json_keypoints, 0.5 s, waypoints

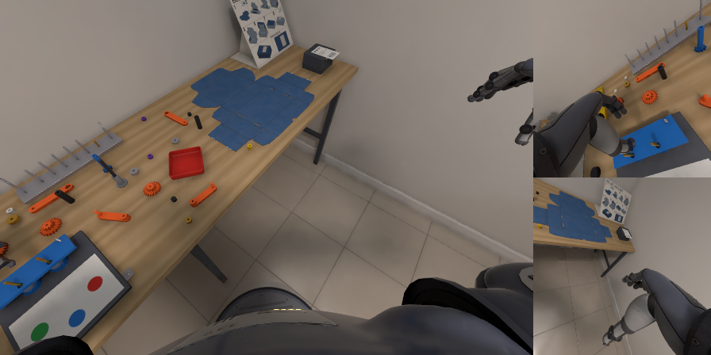R 378 -479 1128, 0 0 -100, 100 0 0, 96, tips 15 -12 123, 21 106 124, 4 106 125, -13 107 122, -28 104 102. L 322 547 913, 0 0 -100, -64 -77 0, 47, tips 15 -15 125, 24 -77 125, 7 -77 126, -10 -40 66, -21 -39 59. Base. Camera 119 -10 1396, 56 -8 -83, -14 -99 0
{"right": {"points": [377.7, -479.6, 1248.5, 319.8, -479.4, 1128.4, 435.8, -479.3, 1128.5], "thumb": [14.9, -12.1, 123.1], "index": [21.1, 105.7, 124.2], "middle": [3.9, 106.3, 125.3], "ring": [-12.5, 106.7, 121.6], "little": [-28.2, 104.4, 102.2]}, "left": {"points": [321.8, 547.2, 1032.9, 300.5, 521.4, 912.9, 343.1, 572.8, 912.9], "thumb": [15.4, -15.3, 124.7], "index": [23.9, -77.4, 125.3], "middle": [6.6, -76.7, 125.6], "ring": [-9.8, -40.1, 66.2], "little": [-21.2, -38.8, 59.4]}, "base": [0.0, 0.0, 0.000]}

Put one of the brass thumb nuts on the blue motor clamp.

{"right": {"points": [378.9, -479.1, 1248.4, 320.8, -479.0, 1128.4, 436.8, -478.9, 1128.4], "thumb": [14.9, -12.0, 123.1]}, "left": {"points": [411.0, 631.7, 1006.0, 402.7, 603.7, 885.9, 419.1, 660.2, 886.0], "thumb": [15.4, -18.3, 124.7], "index": [23.9, -74.7, 125.4], "middle": [6.6, -76.0, 125.5], "ring": [-9.8, -41.1, 66.1], "little": [-21.2, -39.8, 59.4]}}
